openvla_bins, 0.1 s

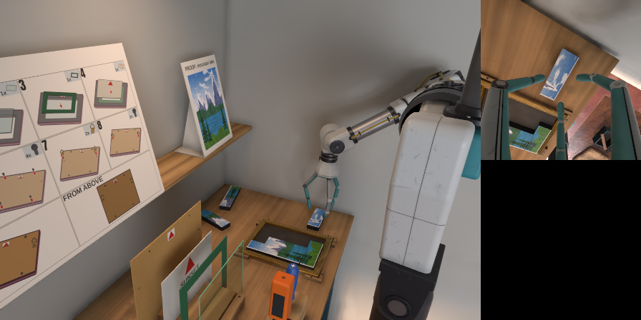R 305 186 1373, -4 92 40, 89 21 -41, 74, tips 0 -44 199, 38 22 199, -38 22 199. Base. Camera 775, 3 -91 -40

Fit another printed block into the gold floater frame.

128 128 128 128 128 128 108 128 128 128 128 128 128 128 128 128 128 128 128
